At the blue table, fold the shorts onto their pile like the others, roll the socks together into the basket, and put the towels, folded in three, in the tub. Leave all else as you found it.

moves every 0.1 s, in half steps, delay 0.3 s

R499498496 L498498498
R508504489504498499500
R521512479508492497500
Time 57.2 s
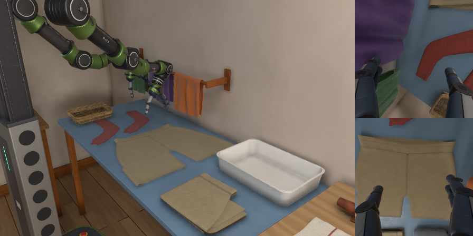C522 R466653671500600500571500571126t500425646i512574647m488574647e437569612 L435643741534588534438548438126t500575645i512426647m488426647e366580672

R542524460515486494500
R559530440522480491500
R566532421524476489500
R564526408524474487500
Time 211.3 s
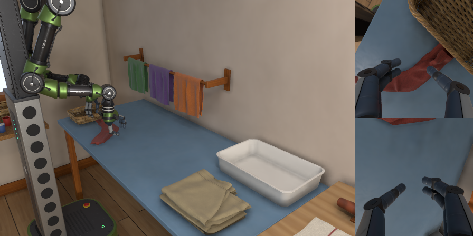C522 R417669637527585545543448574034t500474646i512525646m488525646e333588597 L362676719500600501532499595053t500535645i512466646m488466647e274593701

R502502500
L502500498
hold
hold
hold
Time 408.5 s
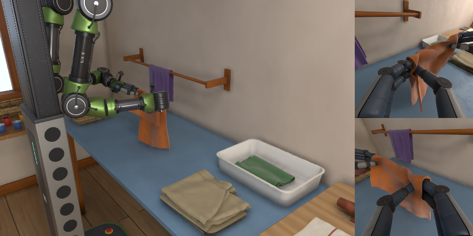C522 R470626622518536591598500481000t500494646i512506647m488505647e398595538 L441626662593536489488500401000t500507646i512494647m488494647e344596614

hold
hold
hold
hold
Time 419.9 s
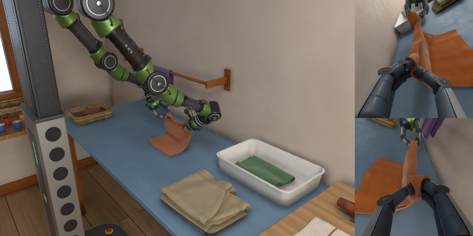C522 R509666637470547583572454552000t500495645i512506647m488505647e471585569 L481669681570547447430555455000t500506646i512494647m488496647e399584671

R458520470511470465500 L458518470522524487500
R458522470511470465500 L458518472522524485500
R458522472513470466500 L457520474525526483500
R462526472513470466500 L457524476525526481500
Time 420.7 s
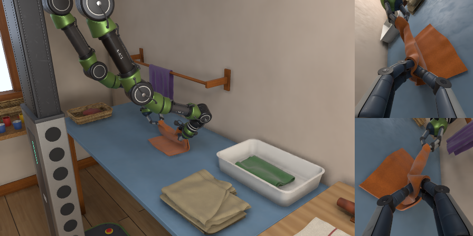C522 R497675628462551577530428562000t500495645i512506647m488505647e453594561 L468676672563551441432573490000t500506646i512494647m488496647e385594658

R476534482510478473500 L472532484523524481500
R482530487507482479500 L480528487518520484500
R487522490507486483500 L485522490514514488500
L491512495509508493500
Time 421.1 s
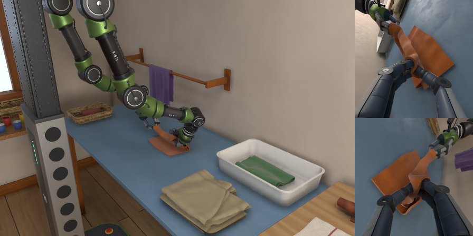C522 R491681624458552575506420559000t500495645i512506647m488505647e447597559 L462682668559552438441580512000t500506646i512494647m488496647e380596654

R495506495
hold
L498500500
hold
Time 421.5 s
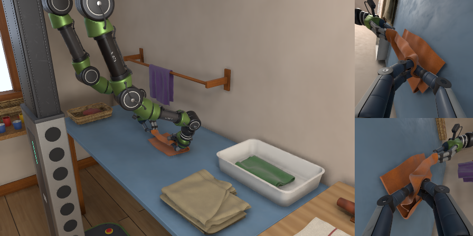C522 R489685622457553573494418556000t500495645i512506647m488505647e445597558 L460686667557553437448583523000t500506646i512494647m488496647e379596652

hold
R496504497500498498500 L494504499500502498500
R493510495503494494500 L490510497503504496500
R489520492505492491500 L488518496507508493500
R487526490506490489500 L487524494509510491500
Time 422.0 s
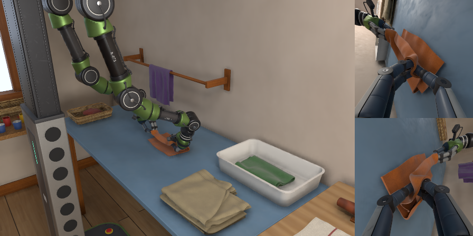C522 R489685622457553573494418556000t500495645i512506647m488505647e445597558 L460686667557553437449583523000t500506646i512494647m488496647e379596652

R486530488506490489500 L487526494510510489500
R487528490506490489500 L489526494507508491500
R489522490505492491500 L492522497507506493500
R495516493 L494516497505506495500
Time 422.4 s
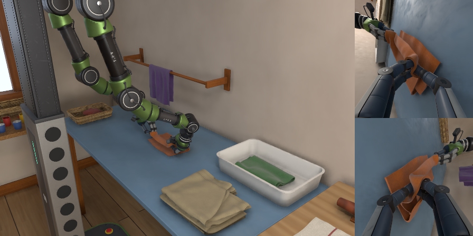C522 R487689621456553573487417554000t500495645i512506647m488505647e445597558 L458689666556553436453584528000t500506645i512494647m488496647e379597652

R497510495503498496500 L496508499505504497500
L498504500
hold
hold
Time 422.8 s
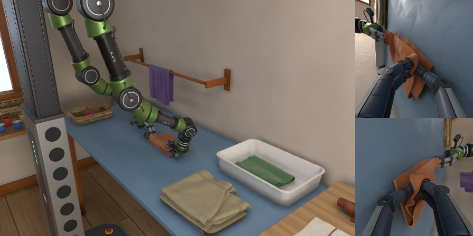C522 R486693620456553572481416551000t500495645i512506647m488505647e445597558 L457693665556553436458585533000t500506645i512494647m488496647e379596653

hold
R498496498 L498494500t500471481i500523487m500523487
R498492498t500520488i500483491m500484491 L498492500t500479487i500516491m500516491
R498490498t500503496i500497497m500498497 L498490500t500496496i500502497m500501497
R500490498t500497500i500501499m500502499 L498492500t500502499i500498499m500497499
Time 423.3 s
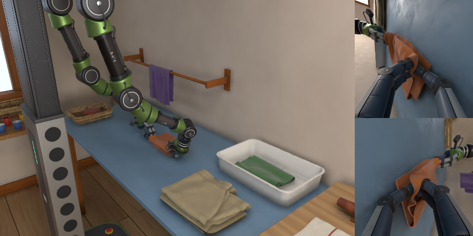C522 R486693620456553572481416550000t500495645i512506647m488505647e445597558 L457693665556553436458584534000t500506645i512494647m488496647e379596653

R498492498t500487500i500511499m500511499 L496492499t500513500i500489500m500487500
R498492498t500492501i500506500m500505500 L496490499t500508501i500494500m500493500
R498490500t500485500i500513500m500512500 L498490500t500515501i500487500m500485500
R498490500t500492500i500508500 L498490500t500508500i500492500m500492500
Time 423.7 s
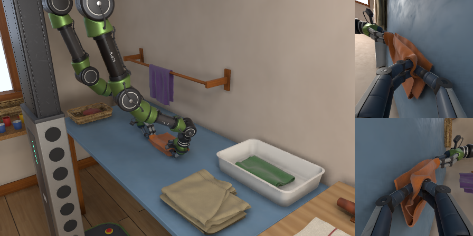C522 R486692620456553572480416550000t500492645i512508647m488508647e444597557 L457692665556553436458584534000t500508645i512492646m488493646e378597652

R498492500i500506500m500506500 Lt500505500i500495500
Rt500499500 L498494500m500499500
R503496494 L496496501
R508498489 L493498507
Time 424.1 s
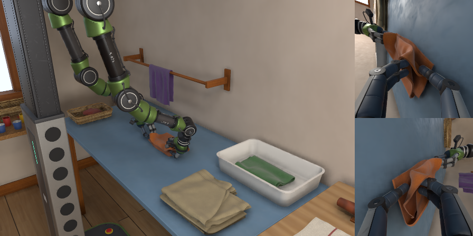C522 R486691620456553572481416550023t500479645i512519646m488519647e442598557 L457691665556553436458584534024t500521645i512480646m488480646e377597651

R513498480 L488498512
R518496474 L485498518
R521496469 L483496522
R523496465 L480496525
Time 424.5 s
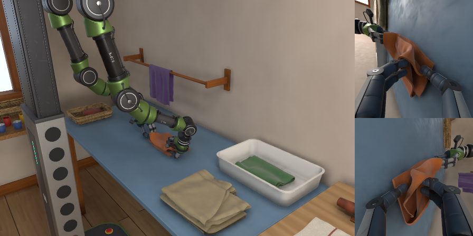C522 R487690619456553572481416550024t500478645i512520646m488520647e443598556 L457690666556553436458584534025t500521645i512480646m488480646e377597651

R526496461 L478494527
R526494459 L478494529
R518494470 L483494520
hold
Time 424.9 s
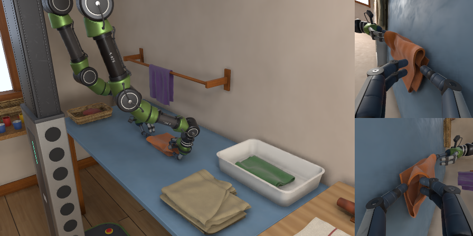C522 R491690614456553572481416550024t500479645i512520646m488520647e445597556 L454690670556553436458584534025t500521645i512480646m488480646e376597652

L496498501
hold
hold
R498490498496508499500t500492500i500509500m500509500 L496490499499492504500t500509500i500491500m500491500
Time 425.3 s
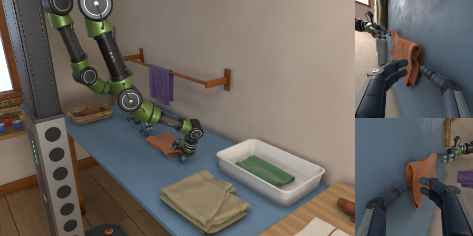C522 R494689609456553572481416550024t500479645i512520646m488520647e446597555 L451689673556553436458584534025t500521645i512480646m488480646e376597653

R499480494492516501500t500483500i500517500m500517500 L494480499501486508500t500517500i500483500m500483500
R495468491487526504500t500481500i500519500m500519500 L490468497500476512500t500518500i500481500m500481500
R491460491483534506500t500487500 L489460494500470516500
R491458493481540507500 L489458494501464518500t500506500
R491462493481542507500 L491462495501462520500
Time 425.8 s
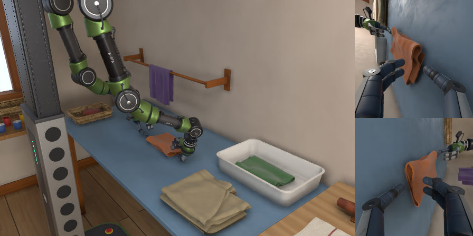C522 R494687608461556573485418555051t500465646i512533647m488533647e441598553 L451687674558556440453583531051t500535646i512467647m488467647e372598649

R493474495481540507500 L491474495501462520500
R490484497483540508500 L495484493499464520500
R490492499481540505500 L495492491499464520500
R488496498481540505500 L497496490499464520500
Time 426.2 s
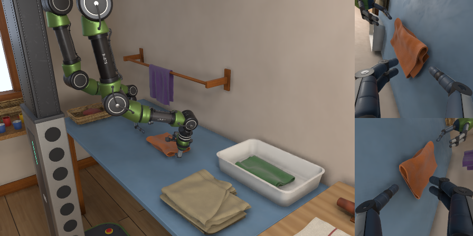C522 R493680607477563574503425566063t500459646i512540646m488539647e431600550 L449681673563563454438576519063t500541646i512460646m488460646e365599642

R488496502481540505500 L498498486501464520500
R485498504481540507500 L501498482501464518500
R483498508483542508500 L503498480501464520500
R482500510481542507500 L507498477501464520500
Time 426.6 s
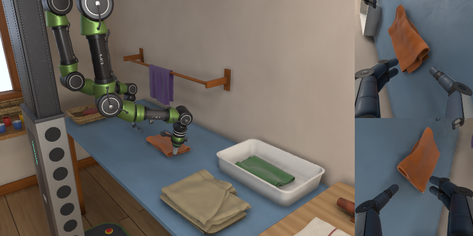C522 R492680607492571570522433571063t500459646i512540646m488540647e425600548 L449680672563571468426567504063t500541646i512460646m488460646e362600639

R482500514481542507500 L510498475501464520500
R480500515481540507500 L510500471499464520500
R477500517481540505500 L513500469499464520500
R477500519481540505500 L515500468499464520500
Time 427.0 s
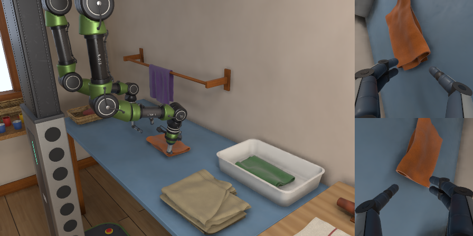C522 R490680609505579561543443570063t500459646i512540646m488540647e422600547 L450680668559579482419558488063t500541646i512460646m488460646e361600638

R476502523481540507500 L517502464501464520500
R476502525483540508500 L520502462501464518500
R476504525483538508500 L520504462501466518500
R477504521485534506500 L519504466500468516500
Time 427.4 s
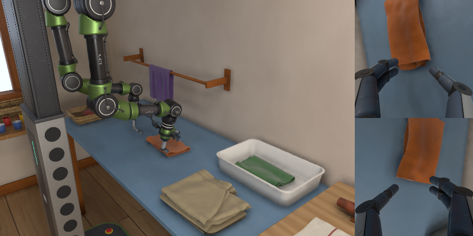C522 R486680612516586549561453563063t500459646i512540646m488540647e422600546 L452680663551586495417548470063t500541646i512460646m488460646e363600638

R481504519487528504500 L516504472500474514500
R484502514492522503500 L509502477499482510500
R491500509 L506500487499490506500
R493498503498506502500
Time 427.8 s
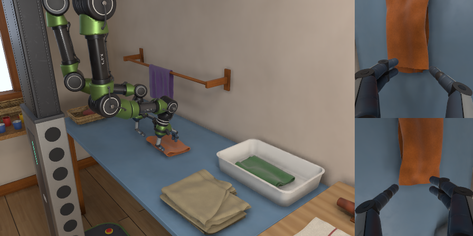C522 R483681616522591536575461553063t500459646i512540646m488540647e424600547 L456681658542591505420540454063t500541646i512460646m488460646e367599639

hold
hold
hold
R500518502492500511500 L498518500494500511500
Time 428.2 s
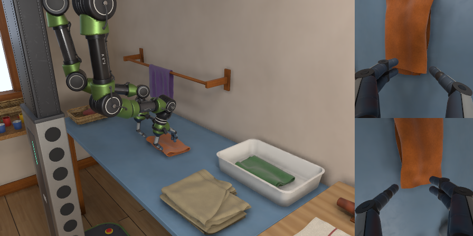C522 R481681617523592532579463549063t500459646i512540646m488540647e424600548 L457682656539592506422537450063t500541646i512460646m488460646e369599639

R497536504485500522500 L498536502486500524500
R499550504478500529500 L500550502483498532500
R501554504478500529500 L502552502483498532500
R500552502485500520500 L500552500489500523500
R498548500 L496548499
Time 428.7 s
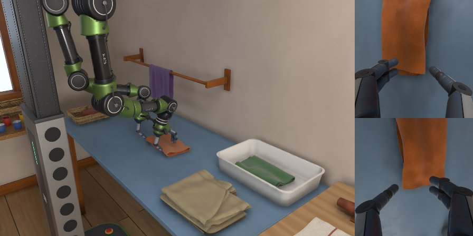C522 R481685617516595527581472551063t500459646i512540646m488540647e431599554 L456686656532595502419528449063t500541646i512460646m488460646e377598642

R496532497t500504500i500497500m500497500 L496532499t500496500i500503500m500503500
R498516498t500503500 L498514500500500498500t500497500
R502510500503500496500t500506500i500495500m500495500 L500510502503500496500t500494500i500504500m500505500
R506510503t500514498i500489499m500488499 L505510505t500486498i500511499m500511499
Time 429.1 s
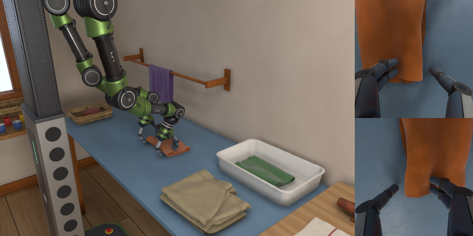C522 R481694617505598519584485553063t500460645i512540646m488540647e438598562 L457694657520598496416514447063t500540645i512460646m488460646e388595646

R509510505503500494500t500523495i500482497m500481497 L507510505503500494500t500477495i500518497m500519497
R511508506503500494500t500527493i500480496m500479496 L511510508t500473493i500520496m500521496
R505504505503500494500t500518496i500484497m500483497 L505506505503500494500t500482495i500516497m500517497
R500502500503500496500t500507499i500491499m500489499 L500502502505500497500t500495500i500508499m500510499
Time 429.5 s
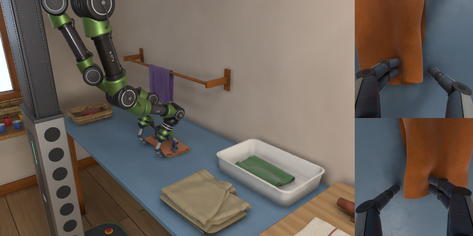C522 R481695617505598519584485553049t500467644i512533646m488534646e439598562 L456695656520598496416515447050t500533644i512467646m488465646e389594646

R496502497503500496500t500497503i500499501m500497501 L496502499505500497500t500505504i500501502m500503502
R498502498503500496500t500489504i500505502m500503502 L496502499503500496500i500499502
R500504498503500496500t500486505i500508503m500507503 L498504500503500494500t500507504i500497502m500500502
R504504501503500494500t500491503i500505502m500504502 L502504502t500507503i500496502m500499502
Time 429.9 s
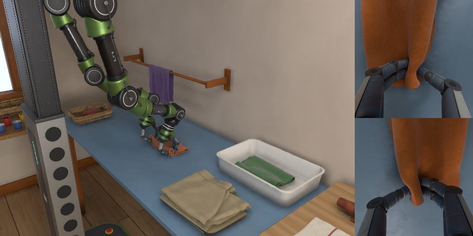C522 R484695619508597521583481552013t500488640i512517644m488519644e439598562 L459695658523597498417519448016t500513640i512482644m488479644e388595646

R506504503503500494500t500495502i500505502m500504502 L504504503503500494500t500508503i500495502m500497502
R506506503503500494500t500498502i500500501m500500502 L504506503503500494500t500505502i500498501m500497501
R506506503505500493500t500503500i500496499m500497500 L504506503505500493500t500505502m500499501
R506508503505500493500t500512497i500489497m500491498 L504508503505498493500t500502502i500502500m500502501
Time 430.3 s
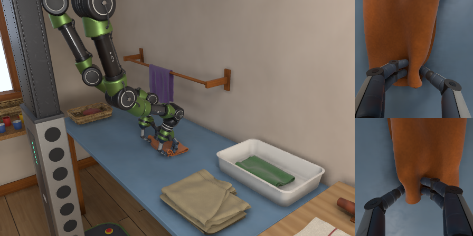C522 R483695619511597523583478552027t500478644i512523646m488522645e438598561 L459695658526597500417522448021t500518643i512480646m488479646e387595645

R507508505505500491500t500522491i500482494m500483494 L505508505505498493500t500497500i500505499m500504500
R505506505505500491500t500524489i500480492m500480492 L505508505505500491500t500488496i500512496m500510497
R504504503508500489500t500519491i500483493m500482493 L505508505508500489500t500479491i500519493m500518493
R502502500508500489500t500513495i500487496m500486496 L504506503508500489500t500480490i500518493m500518493
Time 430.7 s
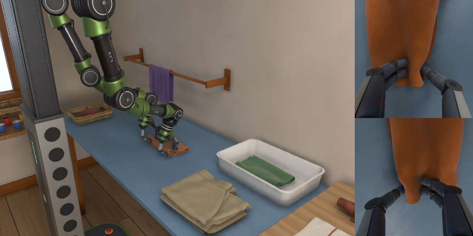C522 R484695619515596525582474551017t500484643i512518645m488519645e437598560 L459695658529596502418526448023t500519644i512479646m488479646e385596645

Rt500511496i500489497m500488497 L500504500505500491500t500486494i500513495m500515495
Rt500509497i500490497m500490497 Lt500490497i500510497m500511497
Rt500508498i500491498m500491498 Lt500492498i500508498m500509498
Rt500510497i500490497m500490497 Lt500490497i500511497m500511497
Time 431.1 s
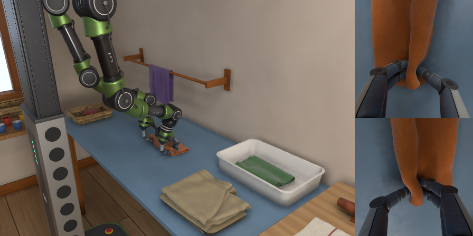C522 R486696620520594529580467550005t500491640i512512644m488513644e434599558 L461695659535594505420533449006t500509640i512487644m488486644e382597644

Rt500517491i500484493m500483493 L500502502t500483491i500517493m500518493
R500502500t500519490i500482492m500481492 Lt500481490i500519492m500519492
R500500500 Lm500519492
Rt500519490i500482492 L498502500
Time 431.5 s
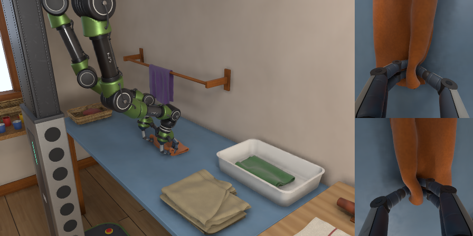C522 R486695620521593529580466550005t500491642i512512645m488513645e434599557 L461695659536593506421534450006t500509642i512487645m488486645e381597643

Lt500481490
R498500500 L498500500
R498498498
hold
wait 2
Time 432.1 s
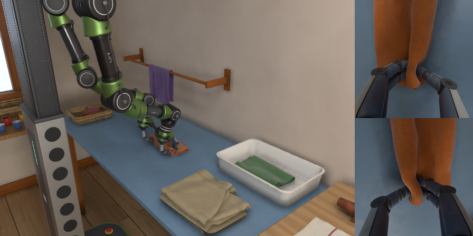C522 R486695620521593529580466550004t500491641i512511645m488513645e434599557 L461695659536593506421534450005t500509641i512488645m488487645e381597643

R500490500503498496500 L500492502502500498500
R502478500505498493500 L502480502505500495500
R506464501508498489500 L503466505508500489500
R508454501508500485500t500514493i500486494m500485494 L505454505510500485500i500519492
R512448502511500483500t500509497i500491497m500490497 L507448505511498483500m500518492
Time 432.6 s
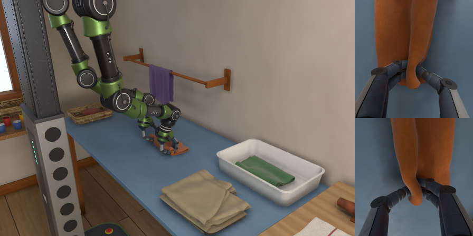C522 R486694620522593530579465550004t500491641i512511645m488513645e432599556 L461694659537593507421535450004t500509641i512488645m488487645e380597643

R512448502511498481500t500505499i500494498m500493498 L510448503511498481500
R516452502513498482500 L512452504511498481500t500481490
R516458502511498483500t500506498i500492497m500492497 L512458502511498483500
R516466502508498485500t500507498m500491497 L510466501510498487500
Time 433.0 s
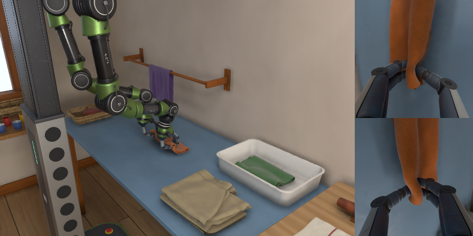C522 R488685621530588535575455548005t500491642i512512646m488513646e427600551 L463686660545588512425545452004t500509641i512487645m488487645e372599640

R512474500506498489500 L508474501508498489500i500520491
R506486499 L504484501m500519492
R502492498503500496500t500508497i500490496m500489496
R500498500t500511495i500487495m500487495
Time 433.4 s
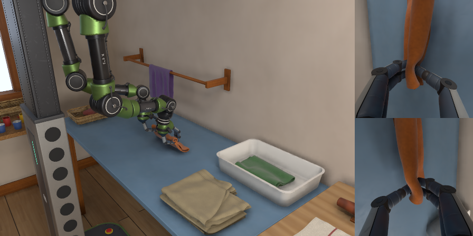C522 R491679621537583540570446547005t500491642i512513646m488514646e424600547 L465679661552583518430554454004t500508641i512487646m488487645e368599639

Rt500514493i500485493m500485493 Lt500481490
Rt500517491i500483492m500483492
R500496498t500520489i500480491m500479490 L498496500
R504484499503500496500t500521488i500479490m500479490 L502482498503500496500
R510466497505498495500 L507466497505500493500
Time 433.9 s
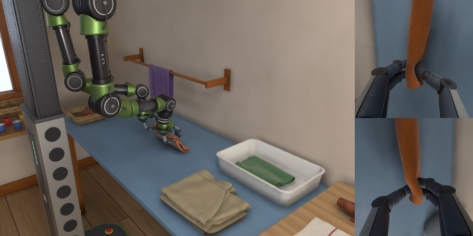C522 R491678621539582541569444546004t500491642i512512646m488513646e424600547 L466678661554582519431556454004t500508641i512487646m488487645e367599639

R519444495508498489500 L513446492508498489500
R526430490510496487500 L520430487510496487500
R531424484511496483500 L525422481510496485500m500519491
R533422481511496483500 L527420478511496483500
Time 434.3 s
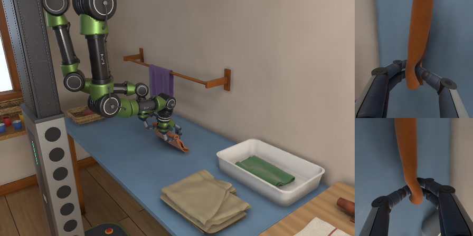C522 R493673621541580544567442545003t500492642i512511646m488513646e422600546 L467674661556580521433559455004t500508641i512487646m488487645e365600638

R534426477508496485500 L530424474510496485500
R536426473508496487500 L531428470508498487500
R537430467505498491500 L533430466507498491500
R540432463505498491500 L536434463505498493500
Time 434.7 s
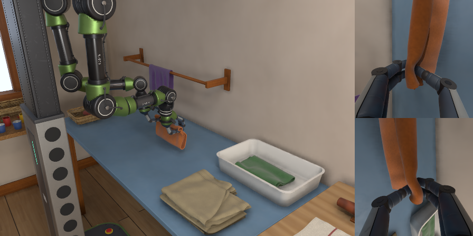C522 R499660619546574549561433543003t500492642i512512646m488513646e419600543 L472660657562573527439567457004t500508641i512487646m488487646e363600637

R538438461505498493500 L536438459505498493500
R536446461505498493500t500520489 L534446459505498493500
R530458464 L528456464
R522468471503500494500 L520468473503500496500
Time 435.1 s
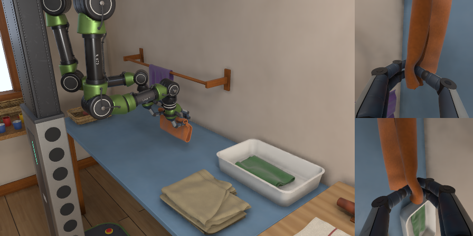C522 R506648613549569553557429541003t500492642i512512646m488513646e417599543 L478649651565569531443572459004t500508641i512487646m488487646e366600637

R512480484 L511480483
hold
L498498498500500498500
R498498500
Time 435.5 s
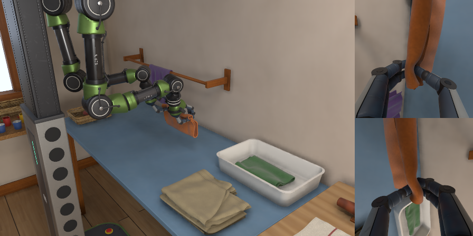C522 R511642608551567554555426540003t500492642i512512646m488513646e416599543 L483642646567567532445574460004t500507641i512487646m488487646e369599637

hold
hold
hold
B500496500
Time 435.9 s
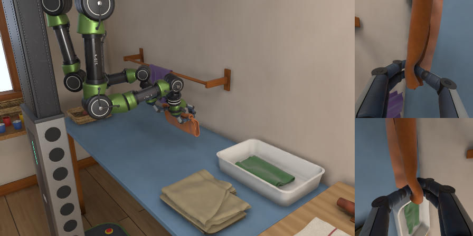C522 R511642608551567554554426540003t500492642i512512646m488513646e416599543 L483642646567566532446574460004t500507641i512487646m488487646e369599637

B501488500
L498498500 B502479500
B503471500
B504464500
